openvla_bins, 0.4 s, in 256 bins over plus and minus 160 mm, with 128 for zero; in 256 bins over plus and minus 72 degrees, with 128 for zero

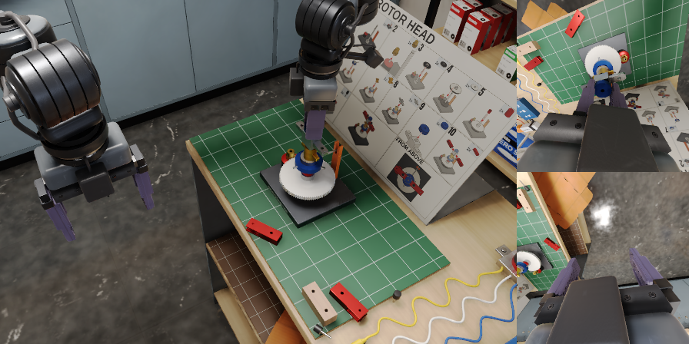R -196 52 611, 1 66 75, -88 36 -31, 94. L 98 -84 837, 0 66 75, 0 -75 66, 30. Base. Camera 1619, 0 -66 -75

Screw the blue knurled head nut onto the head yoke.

128 128 128 128 128 128 255 128 128 129 128 184 192 1 128 128 128
